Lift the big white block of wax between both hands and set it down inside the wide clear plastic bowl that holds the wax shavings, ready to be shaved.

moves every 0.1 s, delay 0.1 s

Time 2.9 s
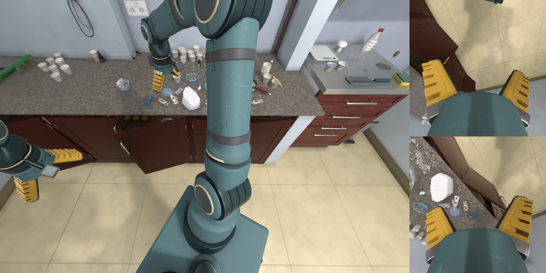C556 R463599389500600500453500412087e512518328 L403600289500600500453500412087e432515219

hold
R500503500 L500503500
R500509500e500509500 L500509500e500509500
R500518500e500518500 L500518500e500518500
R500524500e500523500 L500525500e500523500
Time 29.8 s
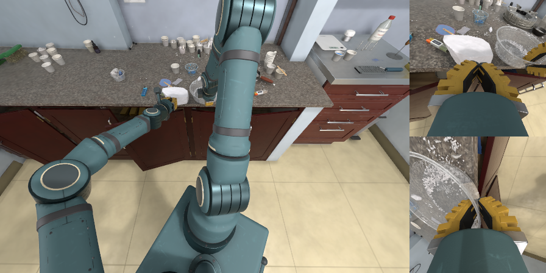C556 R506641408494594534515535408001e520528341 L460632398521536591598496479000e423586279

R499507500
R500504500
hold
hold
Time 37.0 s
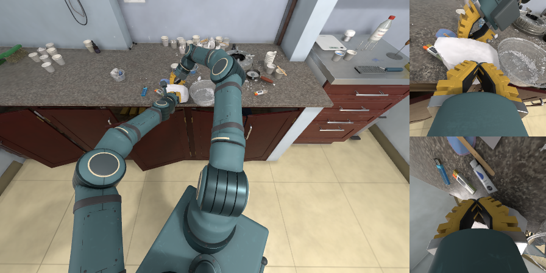C556 R458634436440578484579561506000e522576369 L463632410513536592599497487000e439588287

R495494491 L501492507
R495497491
L501497508
hold
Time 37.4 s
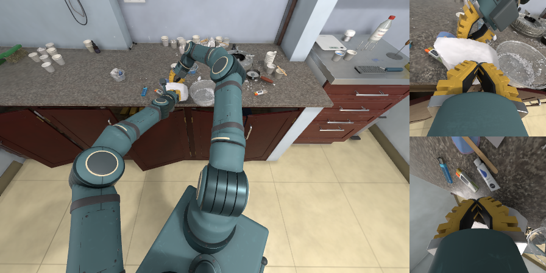C556 R458632436440578484579561506000e522575369 L463630410513536592599496487000e440585286

R496499491
hold
R496497491 L501496508
R496491491 L501491508
R497484491 L502483508
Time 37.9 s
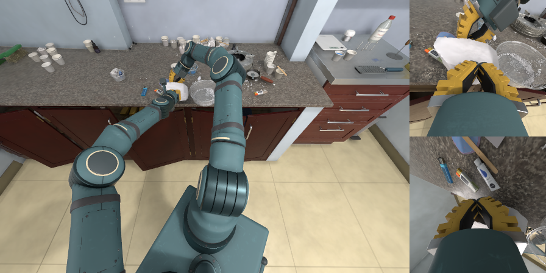C556 R458632436440578484579561506000e522575369 L464629410513536592599496487000e440585286

R500477491 L506477508
R506475492 L512473508
R515476493 L521475509
R523480494 L529479510
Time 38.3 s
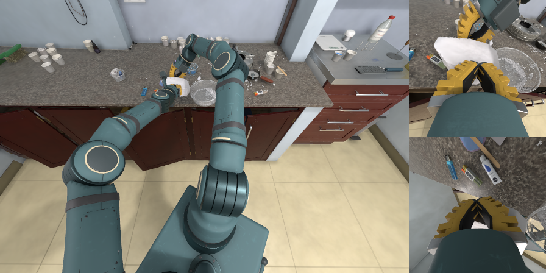C556 R461623436440578484579561506000e523571368 L466620410513536592599496487000e443578286

R529488495 L535488511
R532495495 L538494511
R533499495e524503496 L539498511
R534499495e527508497 L539499511
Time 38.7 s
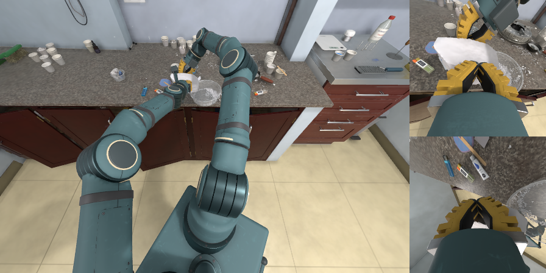C556 R477619438440578484579561506000e531569366 L482616412513536592599496487000e457573288

R534500495e526511497 L538500511
R533501495e524511497 L536501511
R528504494e521512497 L531503511
R522505494e517511498 L524505510
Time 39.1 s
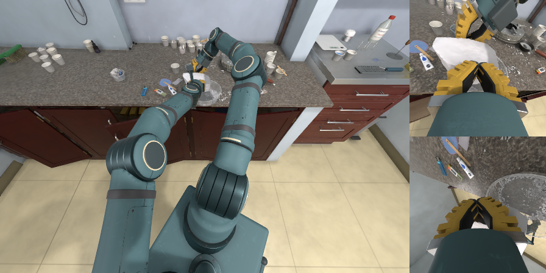C556 R491620439440578484579562506000e540575365 L497617413513537592599496487000e470574290

R514507493e513509498 L516506509
R508505492e510505499 L508504508
R502503491 L503503507
R500501492 L499501508
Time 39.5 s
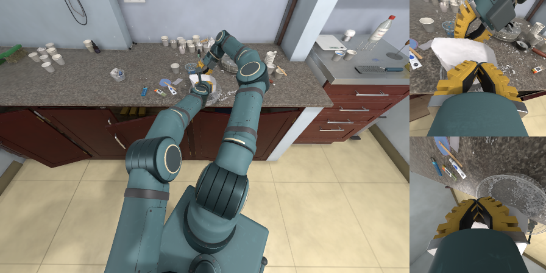C556 R496622439440578483578562506000e543578365 L503619414513537592599496487000e475576290

hold
hold
L497499507
hold
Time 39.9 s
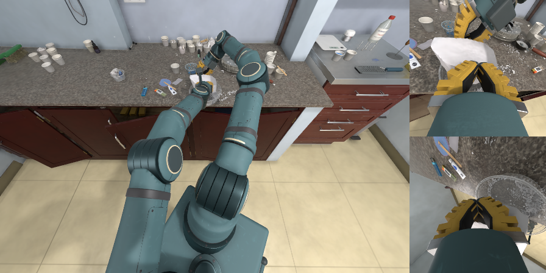C556 R496622440440578484578562506000e543578365 L503619414513537592599496487000e476577290

hold
R499500492
R498503492 L497502507
R498507492 L497506507
R498513493e505508500 L496513508
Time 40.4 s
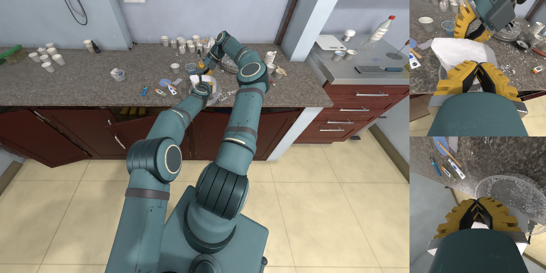C556 R496624440440578483578562506000e543579365 L503621414513536592599496487000e475578291

R499518494e505513501 L496518508
R499521494e505515501 L496521507
R498520493e505513501 L497520507
R498516493e505510499 L497517507
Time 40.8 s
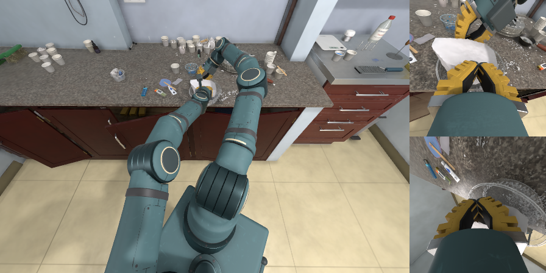C556 R496631440440578483578562506000e544584366 L502628414513536592599496487000e473583292

R498513493e504508499 L498513506
R498511493e504507499 L497509506
R497508493e504504498 L497507507
R498505493e504504499 L498504507
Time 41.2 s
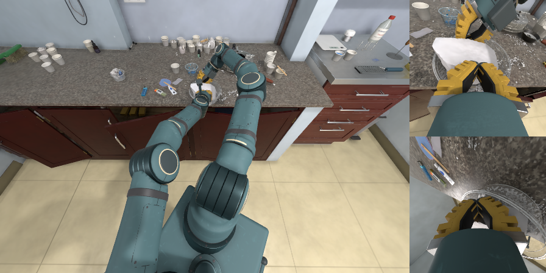C556 R496636440440578483579562506000e544589366 L502634414513536592599496487000e472588292

R497503493e503502499 L499502507
R498503492
L498501507
hold
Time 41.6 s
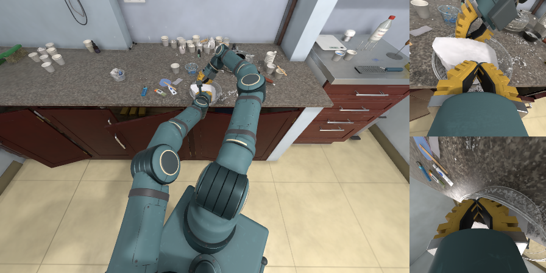C556 R496637440440578483579562506000e544589366 L502635414513536592599496487000e472589292

L498500507
hold
R497501492
hold
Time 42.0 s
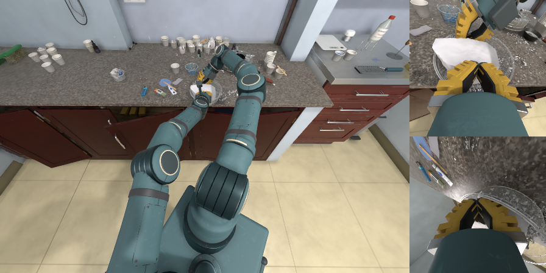C556 R496637440440578484579562506000e545589366 L502635414513536592599496487000e472590292

hold
hold
hold
hold
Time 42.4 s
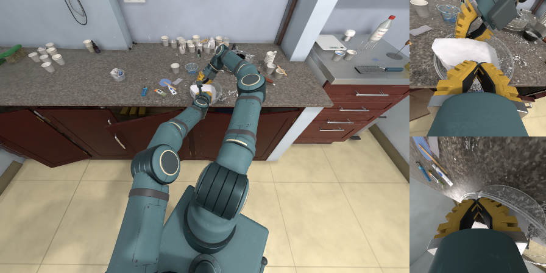C556 R496637440440578483579562506000e545589366 L502635414514536592599496487000e472590292

hold
hold
hold
hold
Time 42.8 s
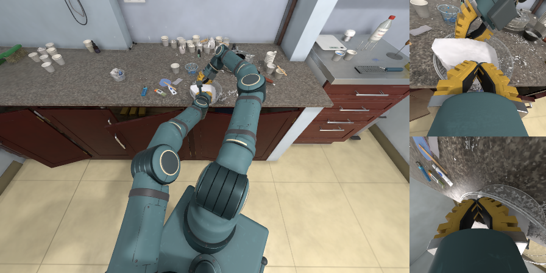C556 R496637440440578484579562506000e545590366 L502635414514536592599497487000e472590292

hold
hold
hold
hold
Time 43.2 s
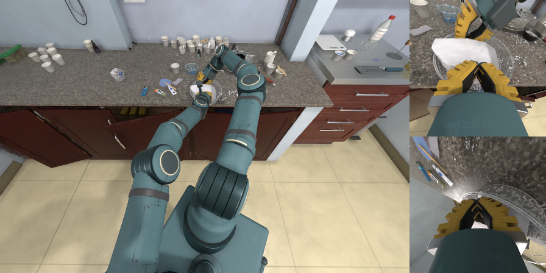C556 R496637440440578484579562506000e545590366 L502635414514536592599497487000e472590292

hold
hold
hold
hold
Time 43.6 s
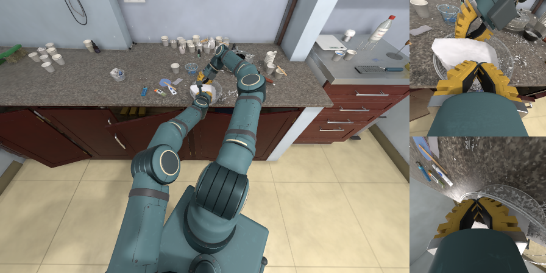C556 R496637440440578484579562506000e545590366 L502635414514536592599497487000e472590292

hold
hold
hold
hold
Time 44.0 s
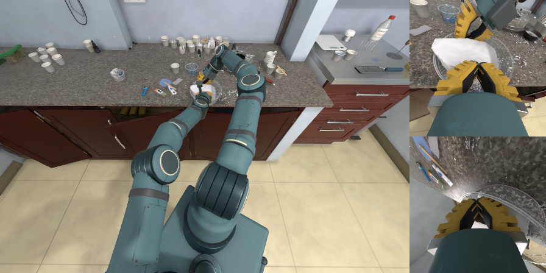C556 R496637440440578484579562506000e545590366 L502635414514536592599497487000e472590292

hold
hold
hold
hold
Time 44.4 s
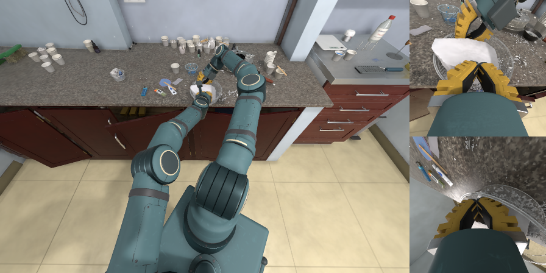C556 R496637440440578484579562506000e545590366 L502635414514536592599497487000e472590292

hold
R499501495 L498499505
R500501497498500500500e501504500 L499500503501501500500
R500500500500500500500e501507501 L499501500500500500500
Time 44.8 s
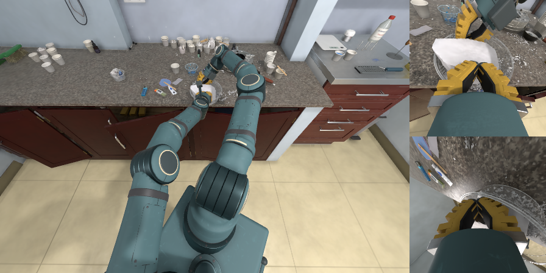C556 R496638440440578483579562506000e544590366 L502635414513536592599497487000e472590292

R501497502e499507501 L501500496
R501494502 L500499493
R500490502 L498495489
R500483502 L496490480
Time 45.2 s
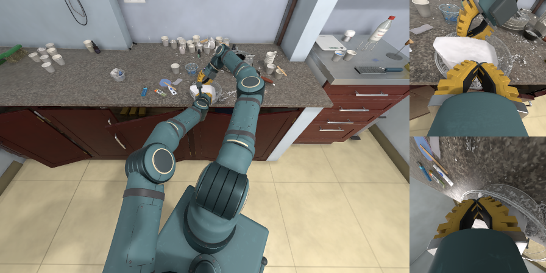C556 R496636441440578483578562506000e544592366 L502635411513536592599497487000e467587292

R500475501500501500500 L494486471
R501467499500507498500 L490481463e460463488
R503465496499514496520 L486480459500500500540e461462484
R506472488498520494500 L480481459500500500540
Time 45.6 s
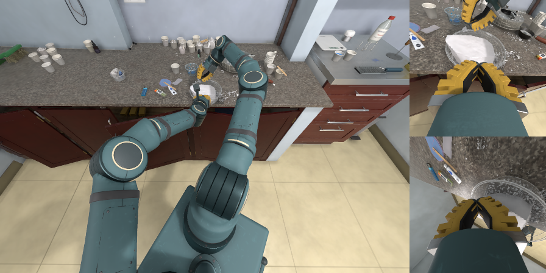C556 R497624440441580488580559498000e547583364 L498628397513536592599497487000e451573288

R508484478497525493500 L475484462499500500540
R510495471496528492500 L470485466499500500540
R511502467496530491500 L466486467500500500540
R510506466496531491500 L459489470500500500540
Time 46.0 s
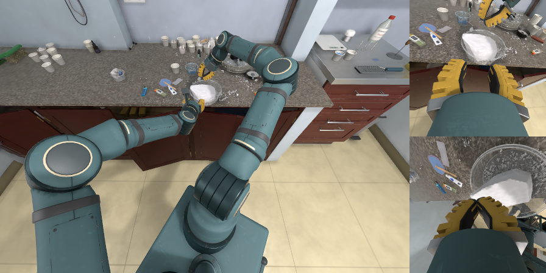C556 R500620432448585504581551469000e559570355 L489622384513536592599497487048e439564281

R511508464496531491500 L454491474499500500529
R511508465496531491500 L457494479e467488474
R511508465496531491500 L462495483e473492477
R510509466496531490500 L471497488500500500500e479495482
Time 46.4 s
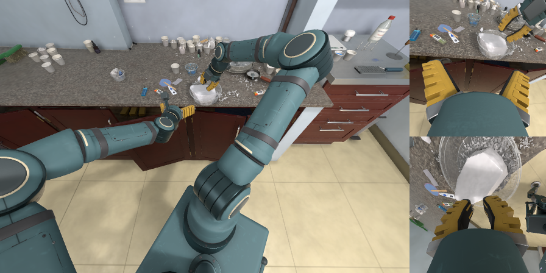C556 R505623415468592521561537430022e558542339 L470618372513537592599497487087e421558268

R510511467496531490500 L479498492e485498487
R508515475497529491500 L489498496e492498492
R506520484497525493500 L494500498e496499496
R503519495498517495500 L498500499e499499498
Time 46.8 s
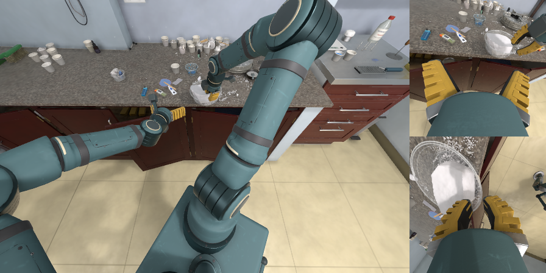C556 R509628405487596525535528411022e547530334 L464617370513536592599496487087e417557264

R501516500 L499500500
R499510501499503499500
R499504501
R500501501
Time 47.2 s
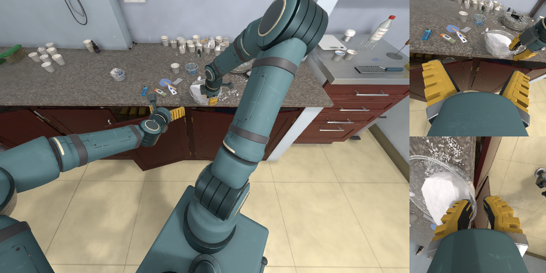C556 R509634405493597525525526407022e543530337 L463617370513536592599496487087e417557264

hold
hold
hold
R498503504505501501490
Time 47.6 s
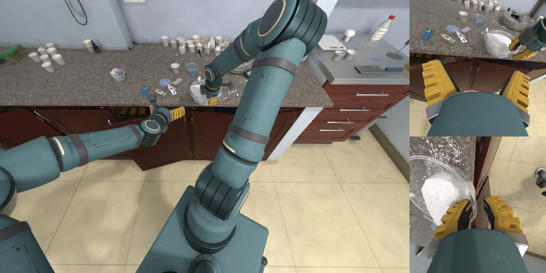C556 R509634405493597525525525407022e543531337 L464617370513536592599496487087e417557264

R497507507509502502500
R497511506510502502500
R498513504510502502500
R498514503
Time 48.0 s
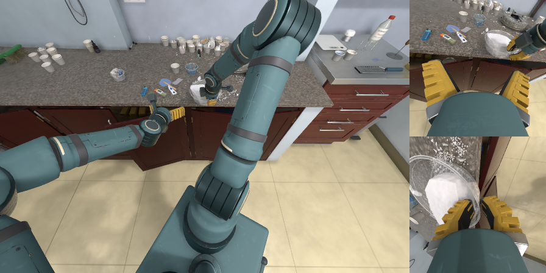C556 R508637407492593536522537410014e540530338 L464617370513536592599496487087e417557264

R498513502502500501500
R500511503
R500507502
R500503501
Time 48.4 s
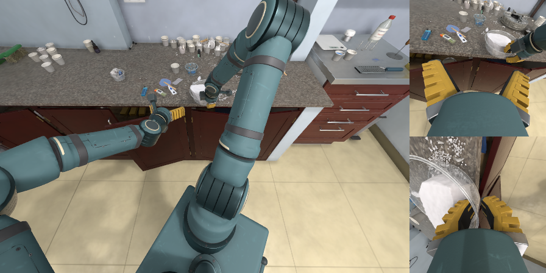C556 R508642408491592539521540411014e538532341 L463617370513537592599496487087e417557264

hold
hold
R500500500500500500486
hold
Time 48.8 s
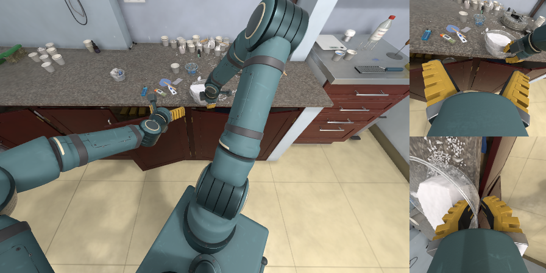C556 R508643408491592539521540411014e537533342 L464617370513536592599496487087e417557264

hold
hold
hold
hold
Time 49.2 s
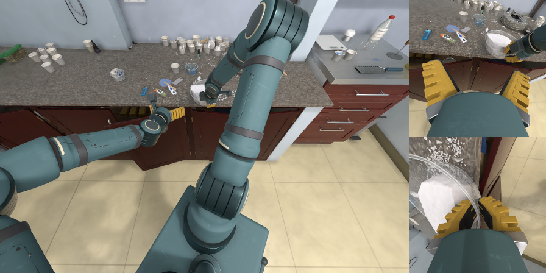C556 R508643408491592539521540411001e538533342 L464617370513536592599496487087e417557264

hold
hold
R500498501499500500500
R500493502495501499500
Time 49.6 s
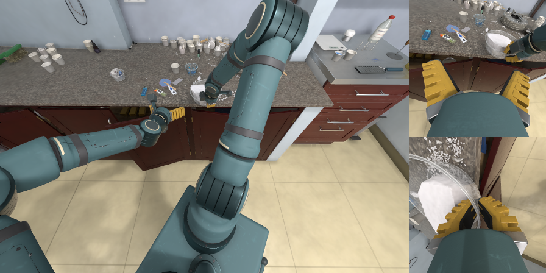C556 R508643408491592539521540411001e538533342 L464617370513536592599496487087e417557264

R500488504491501498500
R499484505488500497500
R498482505487500497500
R498485505490500498500
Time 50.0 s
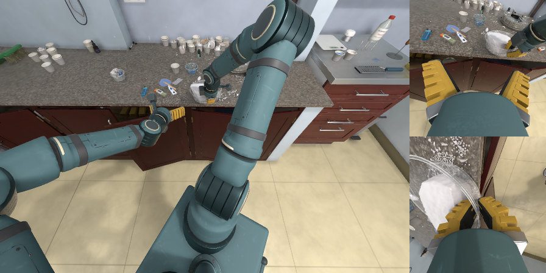C556 R508638410494596526522527406001e541534342 L463617370513536592599496487087e417557264

R499489504493500499500
R500495502
R500498500499500500500
hold
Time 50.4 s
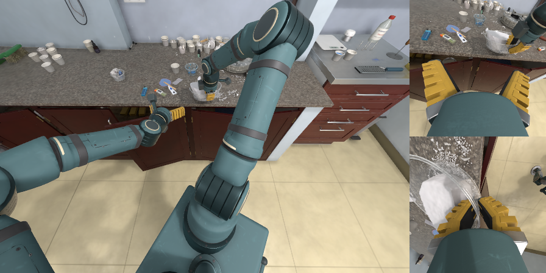C556 R507634411496598518522518404001e542536343 L464617370513536592599496487087e417557264

hold
hold
R500499505
R501499510e505508506
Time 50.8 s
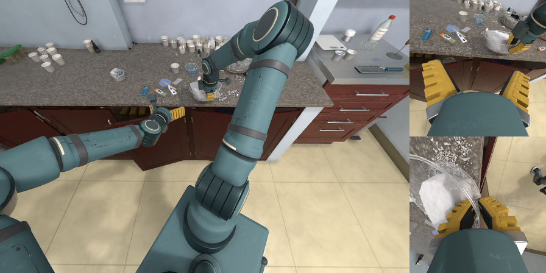C556 R507634411496598518522518404001e542536343 L464617370513536592599496487087e417557264

R503499517
R505500522
R506499526
R509499529
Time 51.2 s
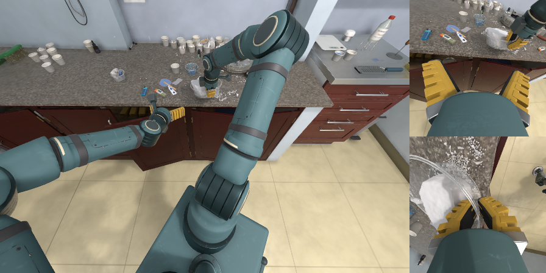C556 R508634419496598517522518404001e544541346 L464617370513536592599496487087e417557264

R514500529
R516500528
R518499526
R521499526
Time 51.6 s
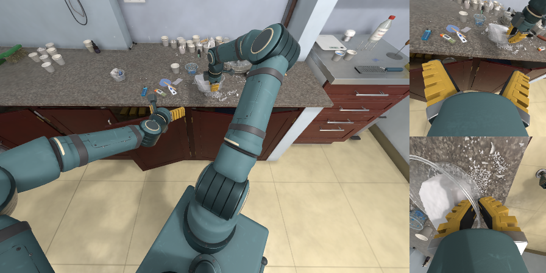C556 R514634431496598517522518404001e545548352 L464617370513536592599496487087e417557264

R522500524
R522500523
R520504520503500501500
R520509516506500501500
